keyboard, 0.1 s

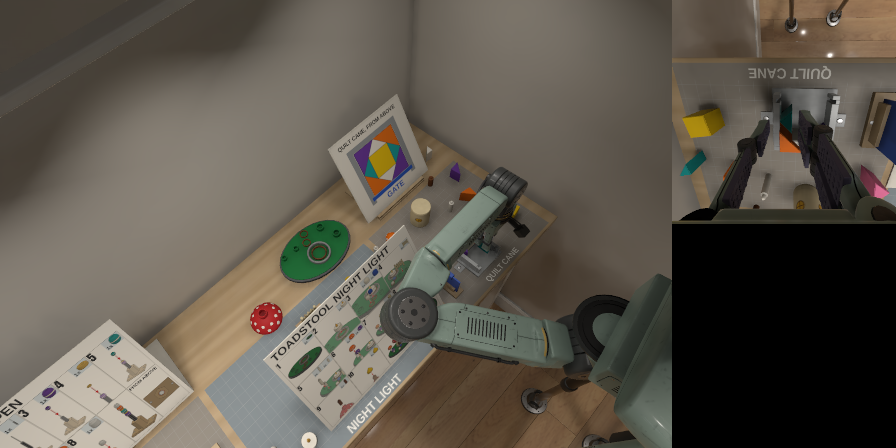R 291 1044 551, 5 100 4, -72 7 -69, 36. Base. Camera 1119, -10 86 51, 99 11 0

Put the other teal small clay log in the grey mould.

> d2 r2 w8
